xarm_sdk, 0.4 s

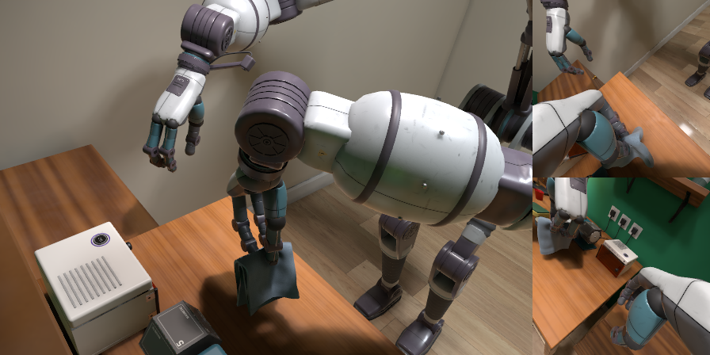R 749 -304 872, 2 2 -100, 94 33 2, 45, tips 21 25 153, 30 91 155, 6 91 154. L 774 -2 883, 6 40 -92, 15 90 40, 5, tips 21 -37 154, 30 -62 155, 6 -63 154. Camera 1100 324 1377, -55 -57 -61, -77 63 9
right.set_servo_cartesian([749.3, -304.4, 872.3, 178.7, -0.5, 109.5])
right.set_gripper_position(324)
right.move_thumb(20.7, 25.4, 152.9)
right.move_index(30.0, 91.2, 154.6)
right.move_middle(5.6, 91.0, 154.2)
left.set_servo_cartesian([773.7, -2.0, 883.3, 156.4, -0.2, 170.9])
left.set_gripper_position(35)
left.move_thumb(21.0, -37.1, 154.3)
left.move_index(30.4, -62.0, 154.7)
left.move_middle(5.9, -62.8, 154.3)

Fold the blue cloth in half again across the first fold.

right.set_servo_cartesian([749.1, -305.1, 872.3, 178.7, -0.5, 109.5])
right.move_thumb(20.9, 25.1, 152.9)
right.move_index(29.9, 90.5, 153.8)
right.move_middle(5.7, 91.1, 154.2)
left.set_servo_cartesian([772.8, -10.5, 880.5, 150.3, -0.1, 170.9])
left.set_gripper_position(0)
left.move_thumb(22.7, -52.1, 151.0)
left.move_index(29.4, -53.5, 151.2)
left.move_middle(6.2, -59.4, 152.7)
